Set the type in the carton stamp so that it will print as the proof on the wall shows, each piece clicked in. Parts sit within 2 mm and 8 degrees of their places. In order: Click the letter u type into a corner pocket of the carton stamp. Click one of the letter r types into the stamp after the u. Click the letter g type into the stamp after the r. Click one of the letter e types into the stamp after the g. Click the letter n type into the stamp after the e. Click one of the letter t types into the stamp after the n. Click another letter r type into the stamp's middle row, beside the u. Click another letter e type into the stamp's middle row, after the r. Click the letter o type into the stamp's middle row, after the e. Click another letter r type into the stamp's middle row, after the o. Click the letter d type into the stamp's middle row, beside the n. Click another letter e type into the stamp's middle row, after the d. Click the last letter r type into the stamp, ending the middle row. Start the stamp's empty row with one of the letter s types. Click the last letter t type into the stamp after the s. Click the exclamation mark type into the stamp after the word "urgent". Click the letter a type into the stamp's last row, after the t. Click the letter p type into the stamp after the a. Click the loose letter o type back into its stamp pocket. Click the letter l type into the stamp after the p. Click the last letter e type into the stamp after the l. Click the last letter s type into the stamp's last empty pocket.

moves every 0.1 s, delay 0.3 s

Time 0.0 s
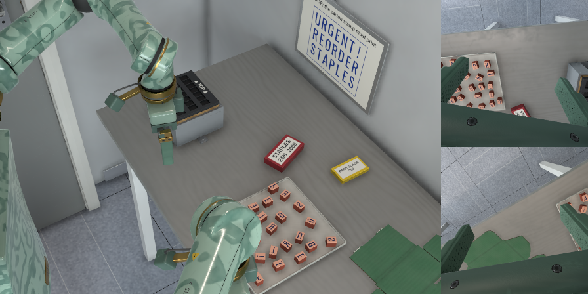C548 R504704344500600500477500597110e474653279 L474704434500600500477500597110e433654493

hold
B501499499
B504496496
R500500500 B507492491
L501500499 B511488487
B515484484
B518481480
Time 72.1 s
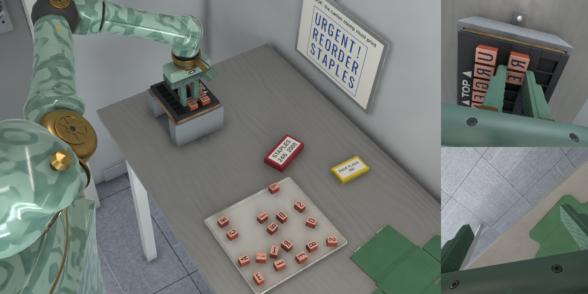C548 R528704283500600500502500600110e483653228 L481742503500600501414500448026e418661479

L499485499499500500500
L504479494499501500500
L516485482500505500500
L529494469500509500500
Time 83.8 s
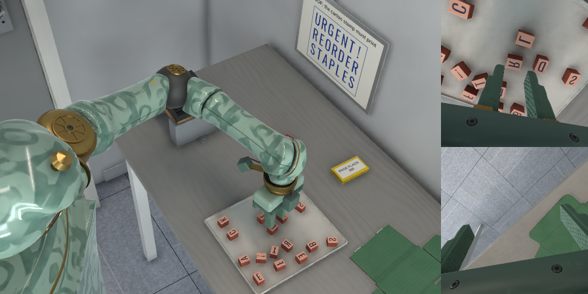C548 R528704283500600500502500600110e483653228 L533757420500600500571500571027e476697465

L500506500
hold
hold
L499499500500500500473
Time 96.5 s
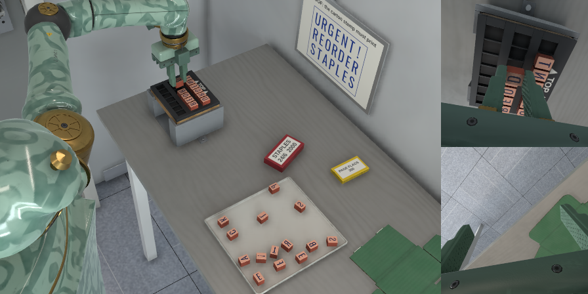C548 R528704284500600500502500600110e483653228 L474736515500600500585501553021e413666479

hold
L501500499
hold
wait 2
L500505499e499505500
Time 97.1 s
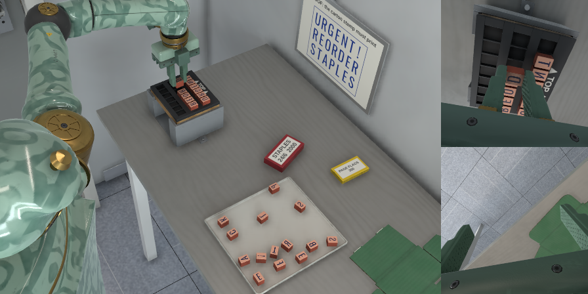C548 R528704283500600500502500600110e483653228 L474737515500600500585500553021e414666479

L500511499
L500513500
L499511500
L499511500
L499514500
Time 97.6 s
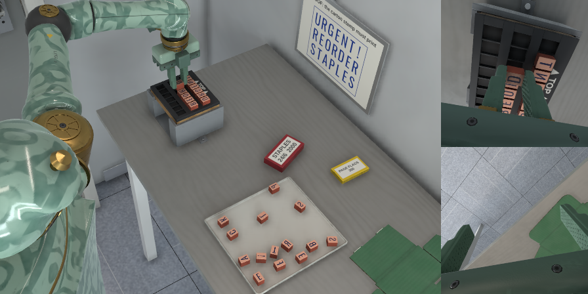C548 R528704283500600500502500600110e483653228 L474740515500600500585500553021e414668479

L499515500
L499513500500500501500
L500504500
L500500500
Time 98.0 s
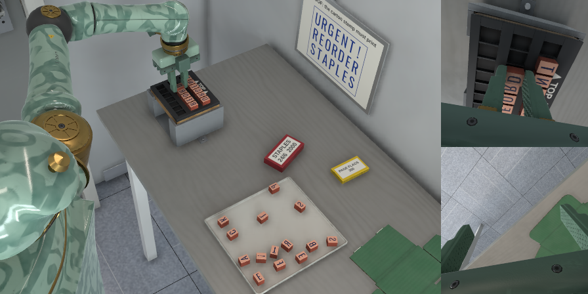C548 R528704283500600501502499600110e483653228 L474742515501600500585499553022e415668479

L500499500
hold
hold
hold
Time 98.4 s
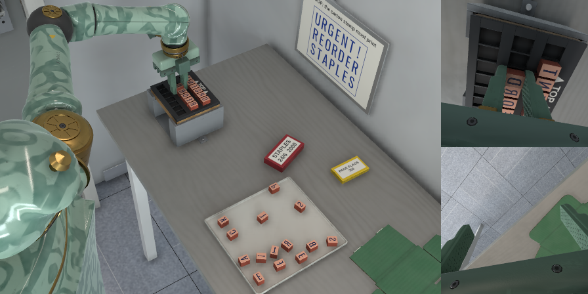C548 R528704283500600500502500600110e483653228 L474743515500600500585500553021e414668479

hold
L500498500
L500496500
L499496500
hold
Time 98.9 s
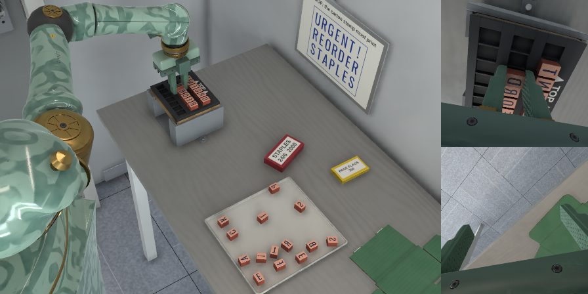C548 R528704283500600500502500600110e483653228 L474743515500600500585500553021e414668479

L499502500
L499506500
L500511500
L500513500
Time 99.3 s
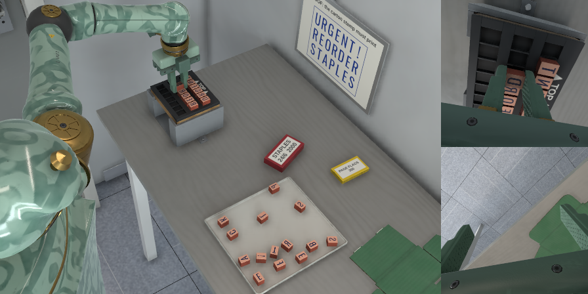C548 R528704283500600500502500600110e483653228 L474742515500600500585500553021e414668479

L500514500
L500513500
L500509500
L500505500
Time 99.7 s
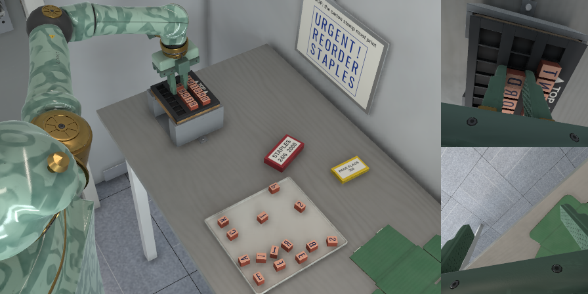C548 R528704283500600501502499600110e483653228 L474743515501600501585499553021e415668479

hold
L500504500
hold
hold
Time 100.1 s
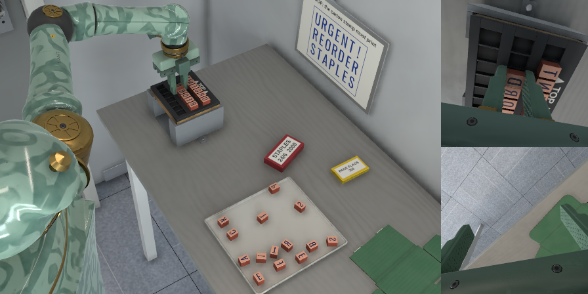C548 R528704283500600500502500600110e483653228 L474743515500600501585500553021e415668479

L500496500
L500488500
L499488500
hold
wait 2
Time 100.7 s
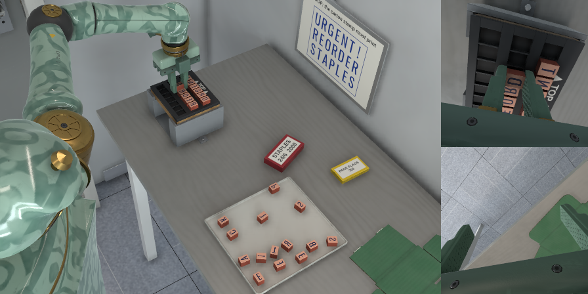C548 R528704284500600500502500600110e483653228 L474741515500600500585500553021e414667479

hold
hold
L500504500
L501508500
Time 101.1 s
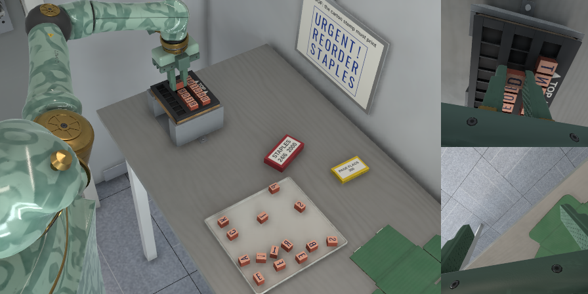C548 R528704283500600500502500600110e483653228 L474740515500600500585500553021e414667479

L501509500
L500508500
L499510500
L499514501
L499515501
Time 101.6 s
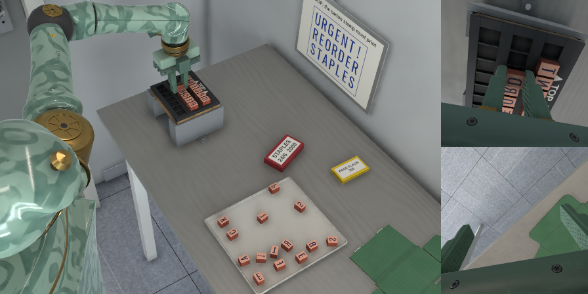C548 R528704283500600500502500600110e483653228 L474743515500600500585500553021e415667479

Le502505501
L500511501
L500507501
hold
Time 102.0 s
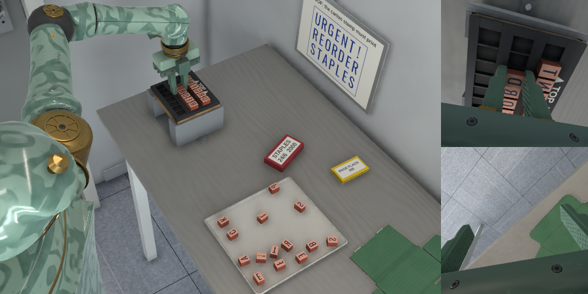C548 R528705283500600501502499600110e483653228 L474743515500600501585499553021e415667480

hold
hold
L499498501
L499490501
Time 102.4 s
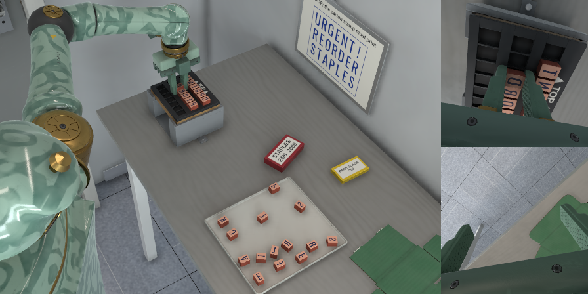C548 R528704283500600500502500600110e483653228 L474743515500600501585500553021e415668479

L500489500
L499494499
hold
hold
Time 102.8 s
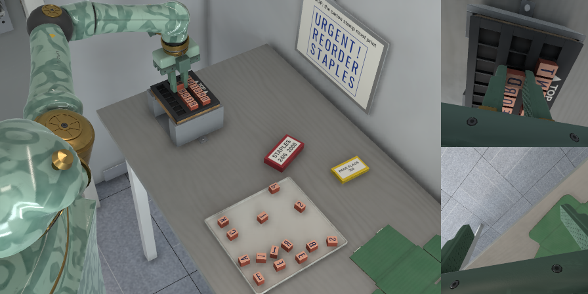C548 R528704284500600500502500600110e483653228 L474741516500600500585500553021e414667479

hold
hold
L500503500
L500507500
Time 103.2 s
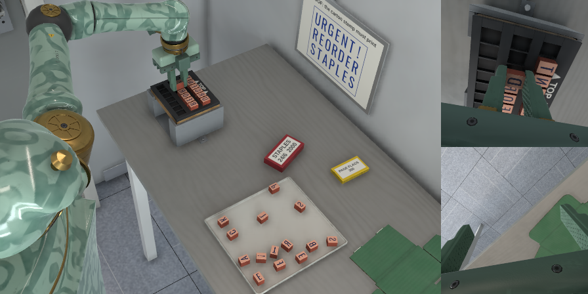C548 R528704284500600500502500600110e483653228 L474740515500600500585500553021e414667479

L500507500
L499504500
L499502500
hold
hold
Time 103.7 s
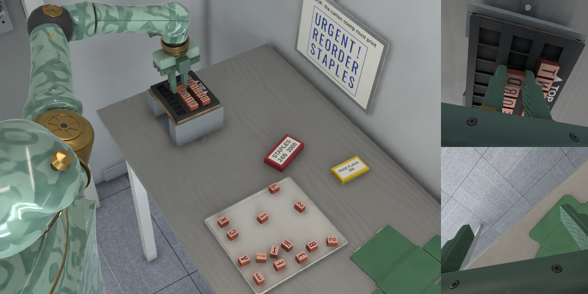C548 R528704284500600500502500600110e483653228 L474743515500600500585500553021e415667479

hold
L500500500
L500501500
L500502500
L500503500
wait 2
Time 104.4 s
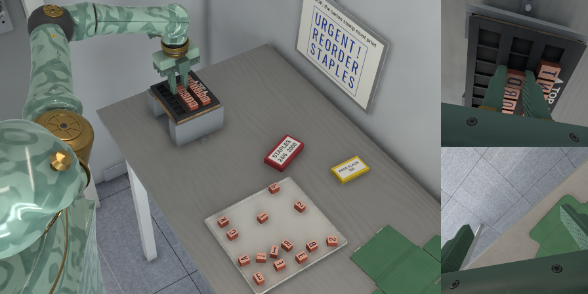C548 R528704283500600500502500600110e483653228 L474743515500600500585500553021e415668479

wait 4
L500503499
L499503499
L499503500
L499503501
hold
hold
L500503501
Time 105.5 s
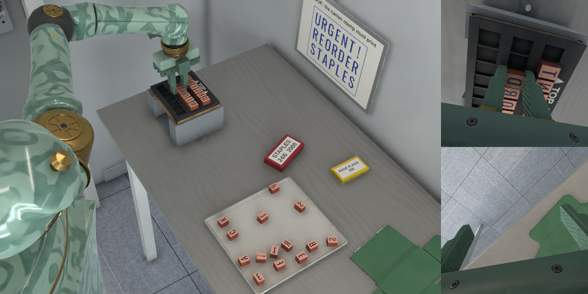C548 R528704283500600500502500600110e483653228 L474743515500600501585500553021e415667479

L500503502
L501503502
L501503501
L502503500
hold
L502503499
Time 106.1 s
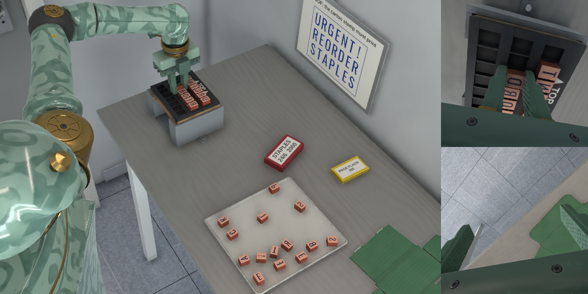C548 R528704283500600500502500600110e483653228 L474743515500600500585500553021e415668479

L501503498
hold
L501502497
hold
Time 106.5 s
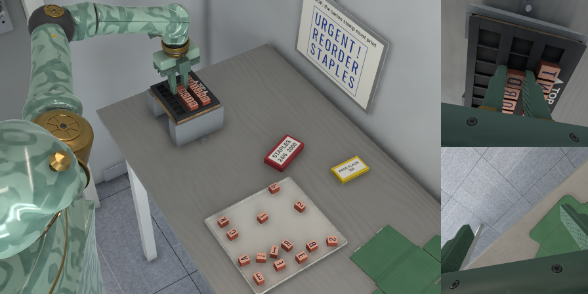C548 R528704283500600500502500600110e483653228 L474743515499600501585500553021e415668480

L499503498
L498503498
hold
L498503499499500500500
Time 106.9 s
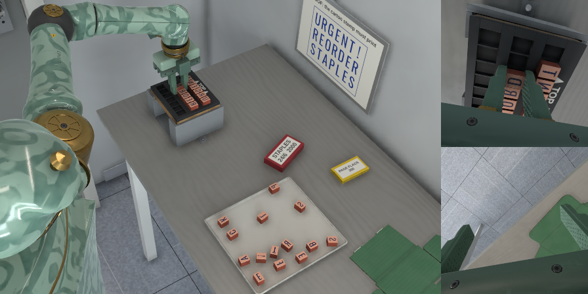C548 R528704283500600500502500600110e483653228 L474743515499600501585500553021e415667479

L497503499
L496503500
L497503502
L498503503
